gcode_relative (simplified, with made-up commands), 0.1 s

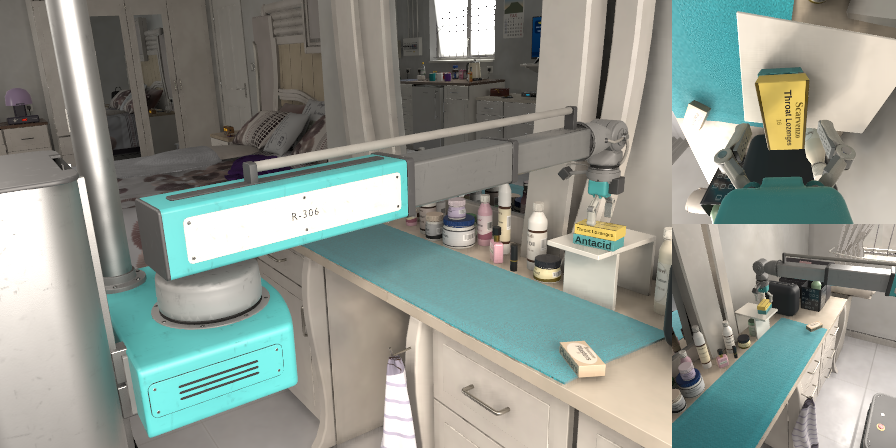R 982 66 208, 0 0 -100, 98 19 0, 70. Camera -170 -754 625, 47 83 -29, 86 -51 -6

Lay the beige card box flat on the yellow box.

G91 G1 X-0.7 Y0.0 Z0.6
